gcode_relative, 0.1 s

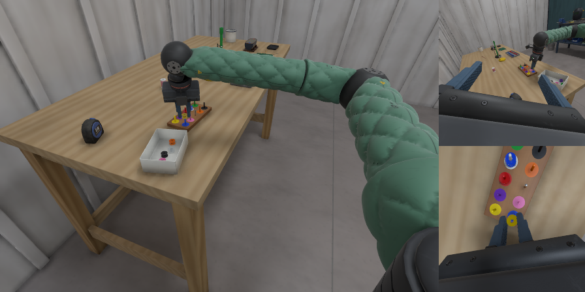R 796 -265 60, 24 -10 -96, -37 -93 0, 20. L 818 184 309, 24 -97 -7, -90 -19 -40, 110. Camera 139 -42 455, 69 -38 -62, -48 -88 0

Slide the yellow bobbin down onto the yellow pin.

T1 G91 G1 X7.1 Y4.6 Z0.3 A0.0 B0.0 C0.0 S0.5
